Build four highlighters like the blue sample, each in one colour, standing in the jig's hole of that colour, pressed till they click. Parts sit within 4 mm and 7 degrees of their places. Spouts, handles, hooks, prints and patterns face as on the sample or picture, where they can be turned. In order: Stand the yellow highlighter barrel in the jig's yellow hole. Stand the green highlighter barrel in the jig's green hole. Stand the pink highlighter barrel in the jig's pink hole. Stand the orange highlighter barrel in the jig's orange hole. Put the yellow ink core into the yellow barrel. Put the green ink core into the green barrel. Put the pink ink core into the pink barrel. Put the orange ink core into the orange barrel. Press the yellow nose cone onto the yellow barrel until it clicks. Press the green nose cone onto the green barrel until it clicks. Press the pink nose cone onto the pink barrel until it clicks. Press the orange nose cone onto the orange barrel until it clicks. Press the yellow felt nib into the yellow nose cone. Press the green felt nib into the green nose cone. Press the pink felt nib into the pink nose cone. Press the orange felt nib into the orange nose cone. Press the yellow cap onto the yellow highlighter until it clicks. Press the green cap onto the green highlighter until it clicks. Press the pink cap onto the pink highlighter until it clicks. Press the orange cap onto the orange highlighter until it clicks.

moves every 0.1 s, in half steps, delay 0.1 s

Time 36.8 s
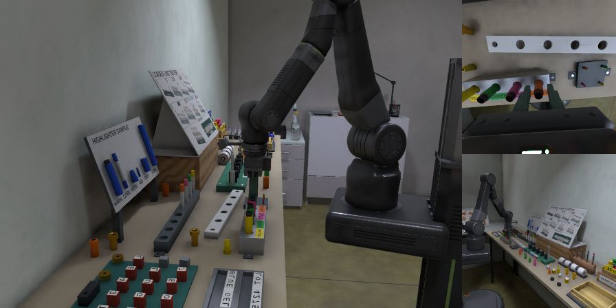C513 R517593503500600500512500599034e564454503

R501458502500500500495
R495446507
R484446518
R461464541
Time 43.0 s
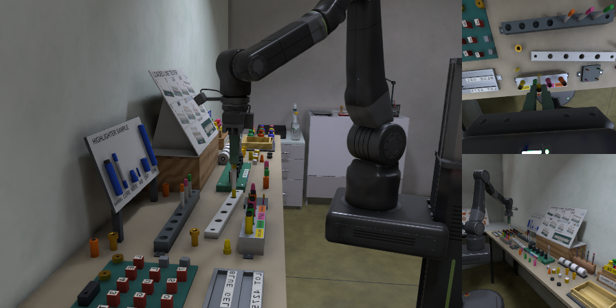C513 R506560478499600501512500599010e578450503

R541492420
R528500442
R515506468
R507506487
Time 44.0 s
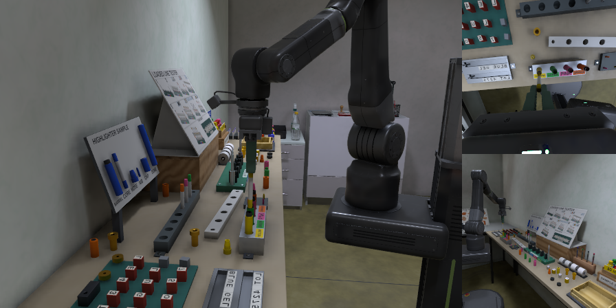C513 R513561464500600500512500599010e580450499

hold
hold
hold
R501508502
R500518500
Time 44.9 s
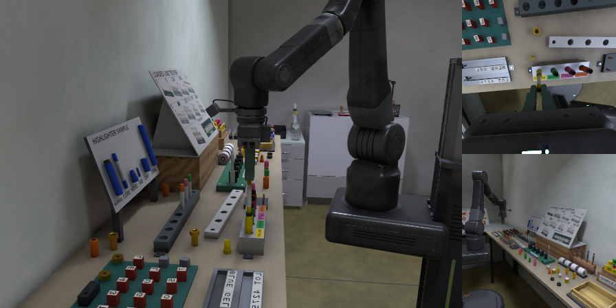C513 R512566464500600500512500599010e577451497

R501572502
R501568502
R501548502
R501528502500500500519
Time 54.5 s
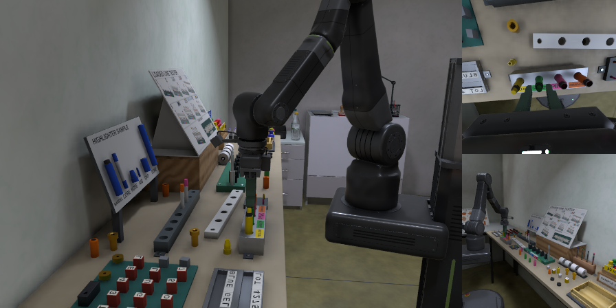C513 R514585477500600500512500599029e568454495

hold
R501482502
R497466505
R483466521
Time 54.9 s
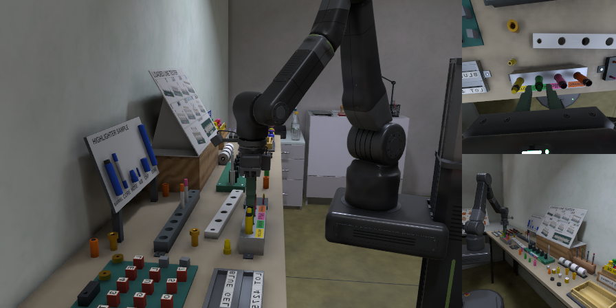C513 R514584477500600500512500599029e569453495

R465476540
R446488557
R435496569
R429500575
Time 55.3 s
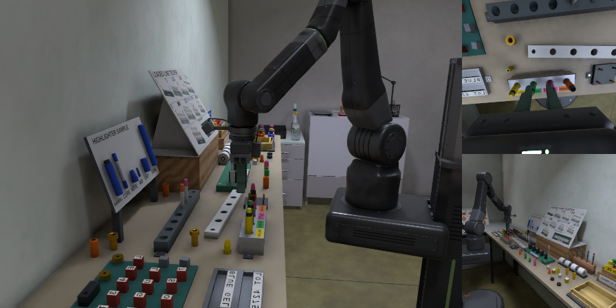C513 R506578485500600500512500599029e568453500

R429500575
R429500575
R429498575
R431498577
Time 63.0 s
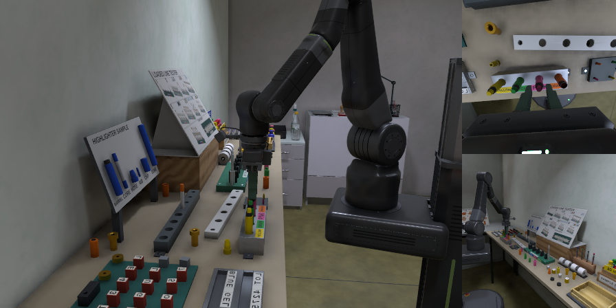C513 R515585490500600500512500599029e570452501

hold
hold
R501482502
R497466502
R479466512
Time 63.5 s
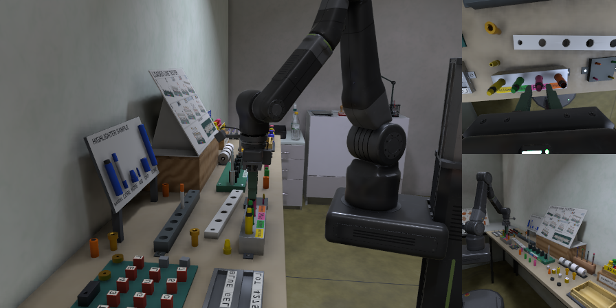C513 R515584490500600500512500599029e571452501

R454476523
R430488534
R415496541
R409500543
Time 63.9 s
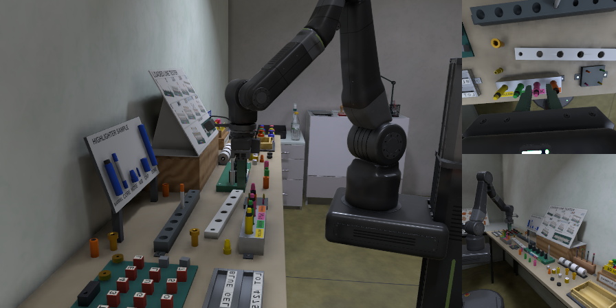C513 R506578495500600499512501599029e569452504

R408500544
R408500544
R409500543
R415498541501500502500
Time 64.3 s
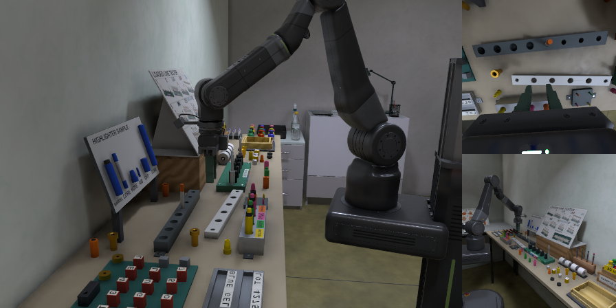C513 R485579504500600499512501599029e554458505

R423498538
R445502527
R468504517
R486502508
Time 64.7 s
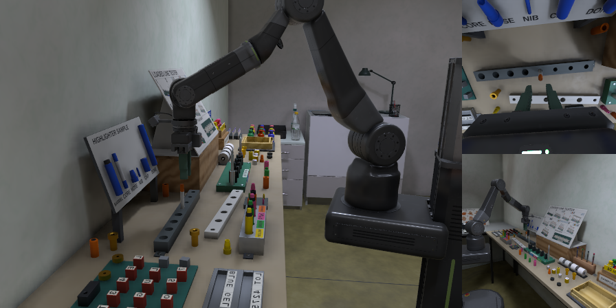C513 R468579512500600500512500599029e542465508

hold
hold
hold
hold
R503498500
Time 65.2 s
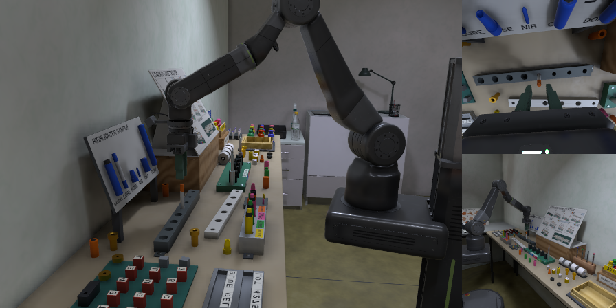C513 R466579513500600500512500599029e541466508

hold
R504496499
hold
R503498500
hold
R501502502
R503514500
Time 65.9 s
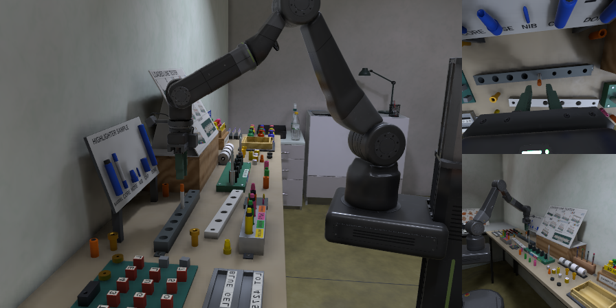C513 R466579513500600500512500599029e541465508

R504526502
R504530502
R503526500
R503514500
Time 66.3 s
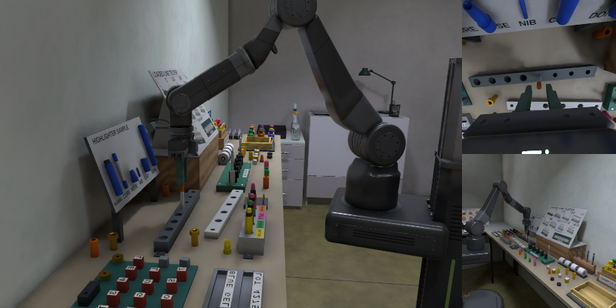C513 R467584513500600500512500599029e539467508

hold
R501498502
R501498502500500500480
hold
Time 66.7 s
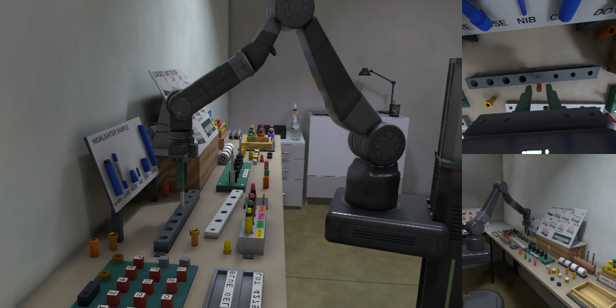C513 R467586513500600500512500599029e538468508

hold
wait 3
R503498500500500500497
hold
hold
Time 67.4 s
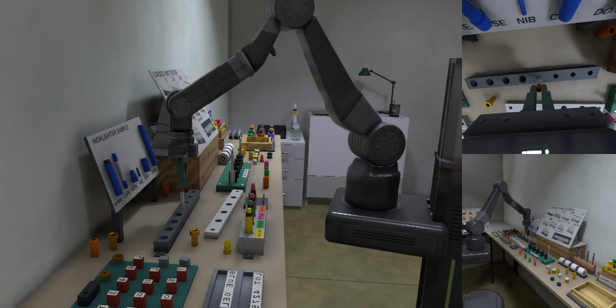C513 R467586513500600500512500599010e538468508

R501482502
R501464502
R503444500
R509430498
R531428494
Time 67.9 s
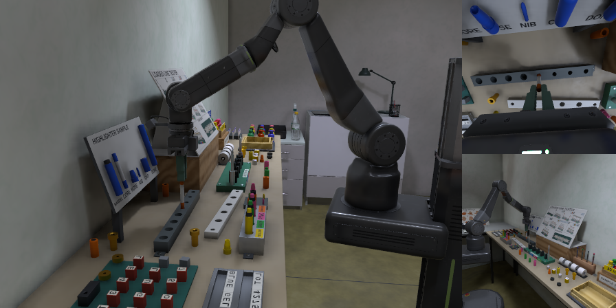C513 R467579513500600500512500599010e541465508

R555434490
R579452487
R592472484
R596482483
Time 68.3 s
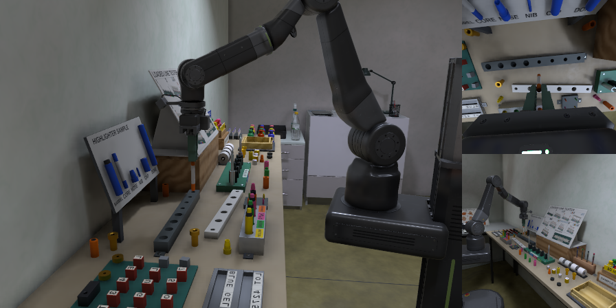C513 R477566511500600500512500599010e556457509

R598482482
R598482482
R596482483
R589484484
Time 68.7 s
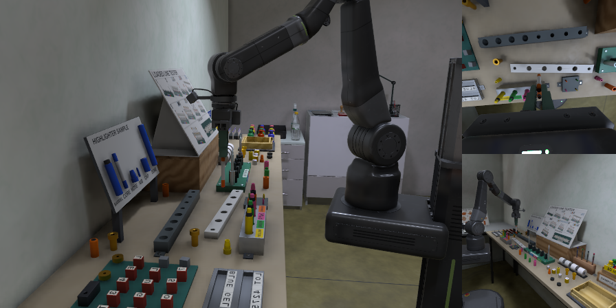C513 R501561506499600500512500599010e579449511

R580488486
R557498491
R532506495
R513506497
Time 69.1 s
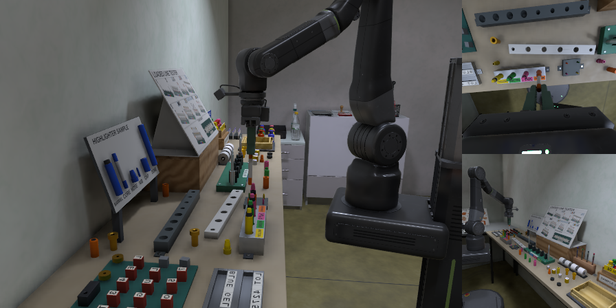C513 R515560504499600500512500599010e590447513

hold
hold
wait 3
R498500501
hold
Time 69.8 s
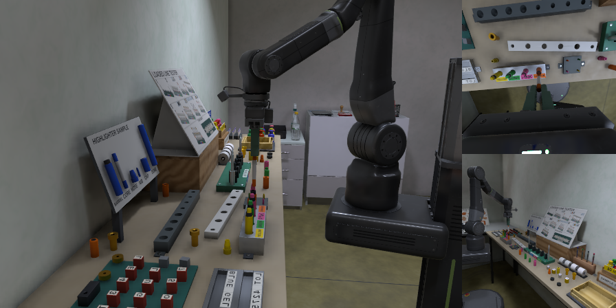C513 R517561503500600500512500599010e590447513

hold
hold
R500510500
R500520500
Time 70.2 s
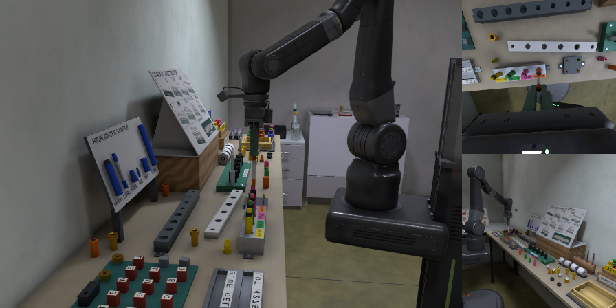C513 R517561503500600500512500599010e590447513

R500524500
R501530502
R501548502
R500566500
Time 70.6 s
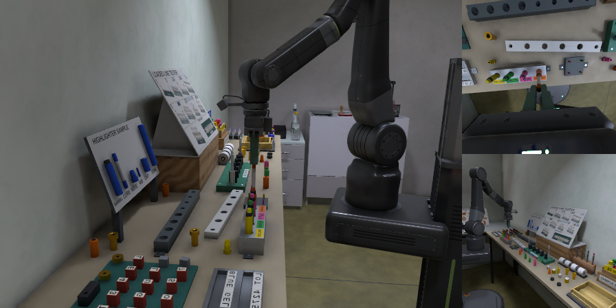C513 R517568503500600500512500599010e586447512

R500572500
R501568502
R501550502
R501530502500500500519
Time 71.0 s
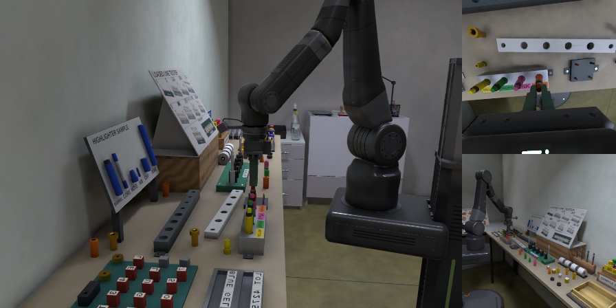C513 R517583503500600500512500599010e574450507

R503512500
hold
R501500502
hold
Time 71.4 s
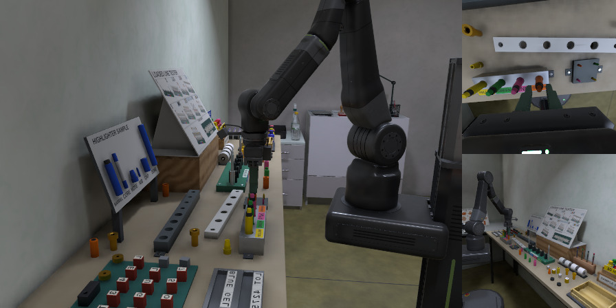C513 R517585503500600500512500599029e570451506

hold
hold
hold
R500480500
R499460496500500500503
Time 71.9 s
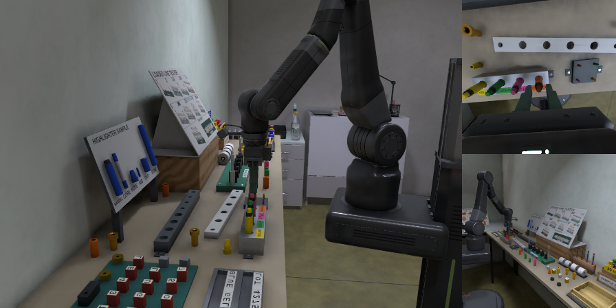C513 R517585503500600500512500599029e570451506

R494454479
R485460458
R473484433
R464508411
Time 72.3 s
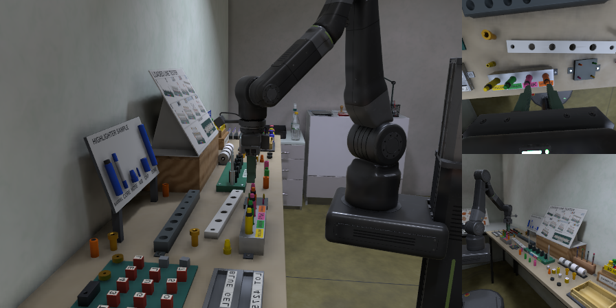C513 R514576496500600500512500599032e576450507

R461520401
R461522401498500501500
R462524403
R464530409
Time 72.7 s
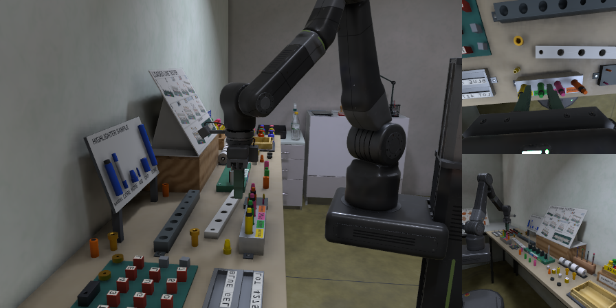C513 R505581475500600501512499599032e567454496

R471550427
R479566450
R490558477
R498540494
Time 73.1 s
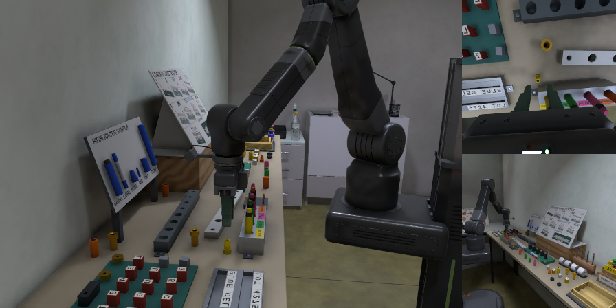C513 R499592460500600501512499599032e557462483

R501520502
hold
hold
hold
hold
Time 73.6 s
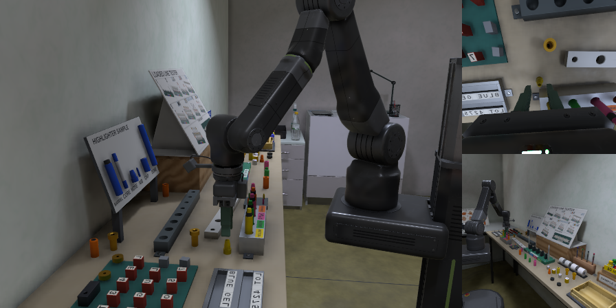C513 R499596460500600500512500599032e553465481

hold
R504498502
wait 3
R501518502
R502538503
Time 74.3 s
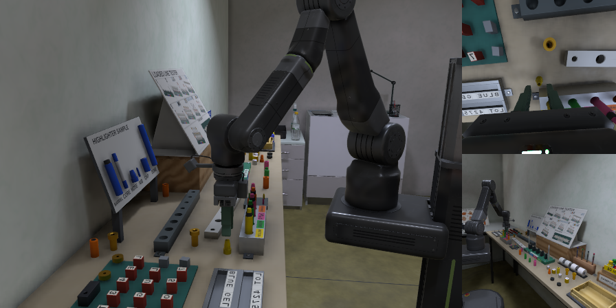C513 R499596460500600500512500599032e554465481

R502546503
R501540502
R503524500
hold
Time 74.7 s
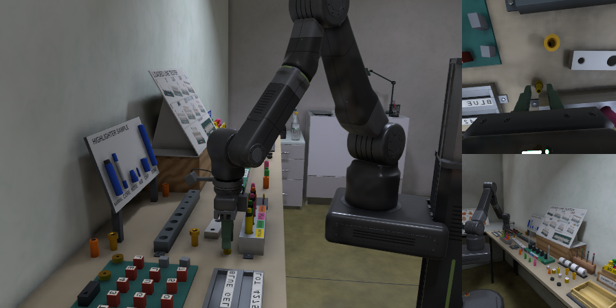C513 R499605460500600500512500599032e549470477

hold
R501498502500500500469
hold
hold
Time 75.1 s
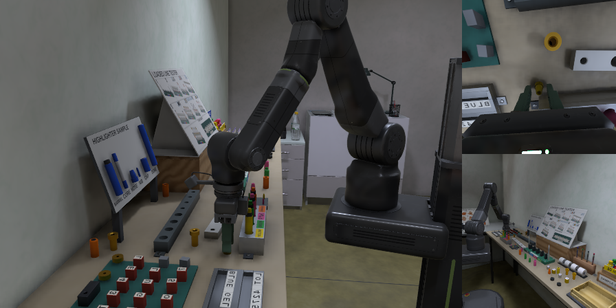C513 R500606460500600500512500599032e548470477

hold
hold
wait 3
R501482502
R501462502
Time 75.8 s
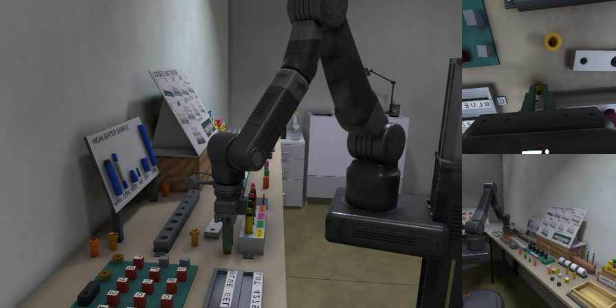C513 R500606460500600500512500599014e548470477

R501436502
R504416502
R511404504
R522406508
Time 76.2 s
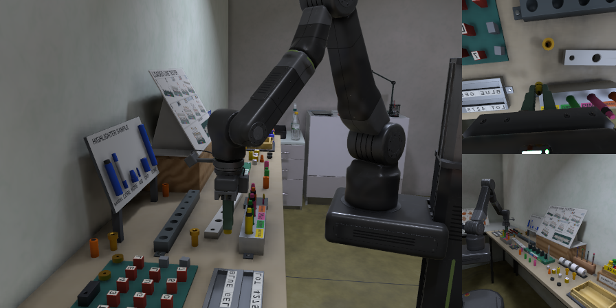C513 R500588461500600500512500599014e559461484

R542426515
R558452518
R551478516
R533496513
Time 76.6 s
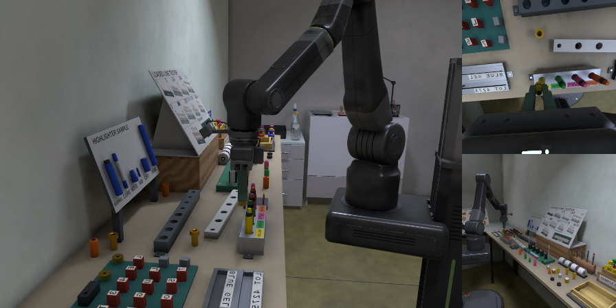C513 R509576463499600500512500599014e569455491

R515504506
hold
hold
hold
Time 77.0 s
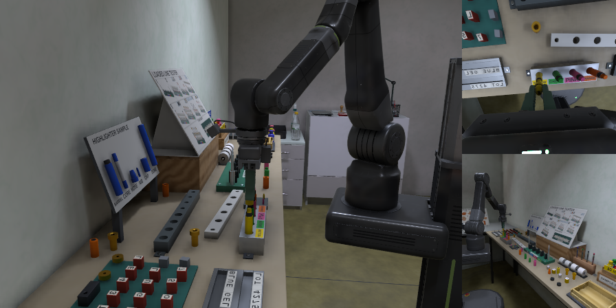C513 R512577464500600500512500599014e572453493

R501510502
R501522502
R501526502
R500526503
R500528503
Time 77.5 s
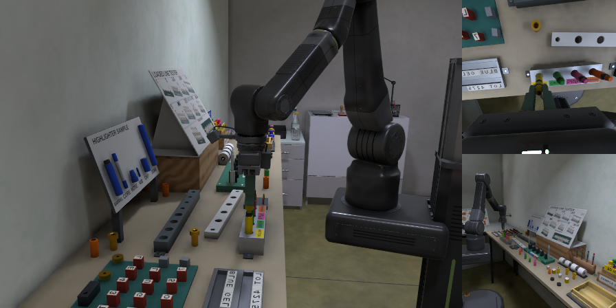C513 R512581464500600500512500599014e570455491

R501528502
R501526502
R501532502
R502534503
